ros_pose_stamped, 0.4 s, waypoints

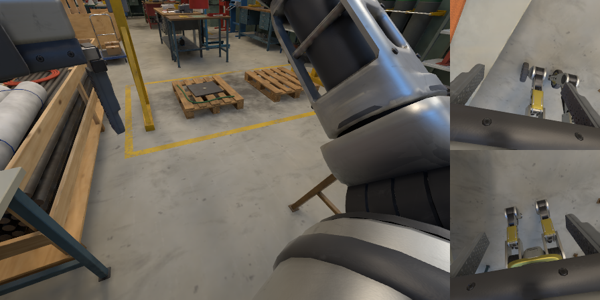R 341 -35 1137, 0 0 -100, 0 -100 0, 110. L 378 267 1021, 0 0 -100, 0 -100 0, 110. Base. Head -43 40. Camera 104 -58 1261, 56 -52 -64, -68 -73 0
right_pose: {position: {x: 0.3415, y: -0.0353, z: 1.1371}, orientation: {x: -1.000, y: 0.001, z: 0.001, w: 0.000}}
right_gripper: {position: 0.1100}
left_pose: {position: {x: 0.3783, y: 0.2669, z: 1.0215}, orientation: {x: -1.000, y: -0.001, z: 0.001, w: 0.001}}
left_gripper: {position: 0.1100}
base: {forward: 0.0000, left: 0.0000, turn_left: 0.000}
head: {pan: -0.749, tilt: 0.699}

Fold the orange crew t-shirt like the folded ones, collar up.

right_pose: {position: {x: 0.3397, y: -0.0354, z: 1.1377}, orientation: {x: -1.000, y: 0.000, z: 0.000, w: 0.000}}
left_pose: {position: {x: 0.3768, y: 0.2668, z: 1.0222}, orientation: {x: -1.000, y: 0.000, z: 0.000, w: 0.001}}
base: {forward: 0.0148, left: 0.0000, turn_left: 0.009}
head: {pan: -0.748, tilt: 0.700}
